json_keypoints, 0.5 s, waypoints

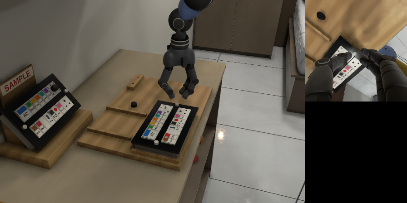R 679 -86 122, 0 0 -100, -87 -48 0, 22, tips 0 -23 177, 15 22 178, -15 21 178. Base. Camera 587 877 697, 16 -83 -54, -98 -18 -1
{"arm": {"points": [679.2, -86.6, 241.8, 697.5, -76.2, 121.8, 660.5, -96.7, 121.8], "thumb": [0.0, -23.1, 176.5], "index": [15.2, 21.8, 178.2], "middle": [-15.2, 21.4, 178.4]}, "base": [0.0, 0.0, 0.000]}

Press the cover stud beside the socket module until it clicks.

{"arm": {"points": [679.0, -84.9, 241.4, 697.4, -74.6, 121.4, 660.2, -95.2, 121.4], "thumb": [0.0, -23.3, 176.5], "index": [15.2, 21.7, 178.3], "middle": [-15.2, 22.4, 178.4]}}
